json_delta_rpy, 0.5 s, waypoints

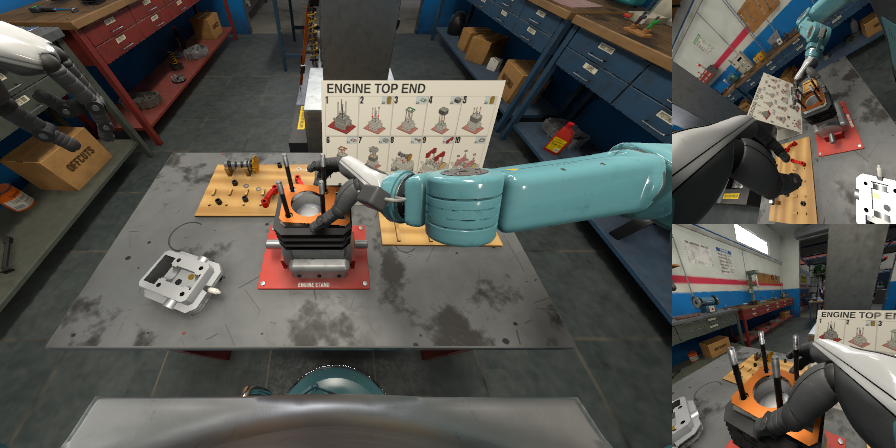R 430 34 204, 0 72 -69, 99 9 9, 91, tips 17 2 125, 25 117 119, 4 98 125. L 432 314 328, 0 0 -100, -50 87 0, 11, tips 15 -29 124, 15 -65 125, 6 -43 74. Base. Head 0 55. Camera 181 0 494, 57 0 -82, 0 -100 0

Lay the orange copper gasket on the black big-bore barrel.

{"right": {"position": {"x": -0.1, "y": 0.1, "z": -0.1}, "rotation": {"roll": -0.5, "pitch": 0.0, "yaw": 0.0}, "grip": 0.97, "thumb": {"thumb_x": 0.0, "thumb_y": -1.8, "thumb_z": -0.1}, "index": {"index_x": -0.5, "index_y": 1.5, "index_z": -1.0}, "middle": {"middle_x": -0.1, "middle_y": 1.9, "middle_z": -0.1}}, "left": {"position": {"x": 0.0, "y": 0.0, "z": -0.1}, "thumb": {"thumb_x": 0.0, "thumb_y": 0.5, "thumb_z": -0.3}, "index": {"index_x": -0.1, "index_y": 0.4, "index_z": -0.1}, "middle": {"middle_x": -0.1, "middle_y": -0.1, "middle_z": 0.3}}, "head": {"pan": -0.1, "tilt": 0.1}}
